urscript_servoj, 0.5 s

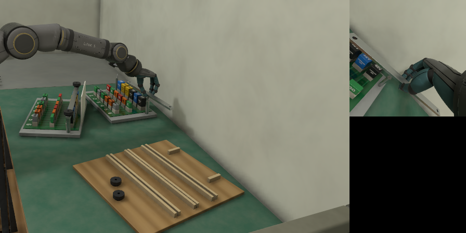R joints -15 60 -4 47 -10 25 17, 739 151 112, 22 2 -97, 97 8 22, 12, tips 13 25 105, 20 49 105, 6 50 105. Torso joints 502. Base. Camera 180 -1034 590, 46 80 -39, 88 -45 11
servoj([-0.2603, 1.0392, -0.0677, 0.8190, -0.1690, 0.4280, 0.2886])
rq_move(217)
set_thumb([0.013, 0.025, 0.105])
set_index([0.020, 0.049, 0.105])
set_middle([0.006, 0.050, 0.105])
set_torso([0.502])
set_base([0.000, 0.000, 0.0000])

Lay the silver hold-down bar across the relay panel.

servoj([-0.2581, 1.0372, -0.0660, 0.8211, -0.1684, 0.4273, 0.2865])
rq_move(255)
set_thumb([0.015, 0.035, 0.102])
set_index([0.019, 0.042, 0.103])
set_middle([0.005, 0.047, 0.103])
set_base([0.000, 0.124, 0.0018])
